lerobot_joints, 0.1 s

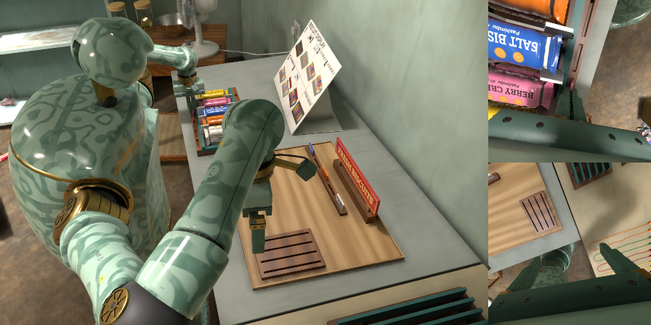R joints 141 57 -98 122 -102 125 -158, 370 -244 314, 0 0 -100, 0 -100 0, 110. L joints 95 126 -102 126 109 -90 -56, 203 537 55, 0 0 -100, -99 -12 0, 3. Torso joints 274. Base. Camera 335 -679 838, 4 75 -66, 100 -8 -3
{"right_j1.pos": 140.8, "right_j2.pos": 57.4, "right_j3.pos": -98.3, "right_j4.pos": 121.7, "right_j5.pos": -101.8, "right_j6.pos": 125.4, "right_j7.pos": -158.4, "right_grip.pos": 100, "left_j1.pos": 95.1, "left_j2.pos": 125.8, "left_j3.pos": -101.9, "left_j4.pos": 125.9, "left_j5.pos": 109.3, "left_j6.pos": -89.6, "left_j7.pos": -55.9, "left_grip.pos": 3, "t1.pos": 273.8, "forward.pos": 0.0, "left.pos": 0.0, "turn_left.pos": 0.0}

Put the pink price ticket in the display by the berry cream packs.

{"right_j1.pos": 140.8, "right_j2.pos": 57.4, "right_j3.pos": -98.3, "right_j4.pos": 121.7, "right_j5.pos": -101.8, "right_j6.pos": 125.4, "right_j7.pos": -158.4, "right_grip.pos": 100, "left_j1.pos": 95.1, "left_j2.pos": 125.7, "left_j3.pos": -102.0, "left_j4.pos": 125.7, "left_j5.pos": 109.3, "left_j6.pos": -89.5, "left_j7.pos": -56.1, "left_grip.pos": 16, "t1.pos": 273.8, "forward.pos": 0.0, "left.pos": 0.0, "turn_left.pos": 0.0}
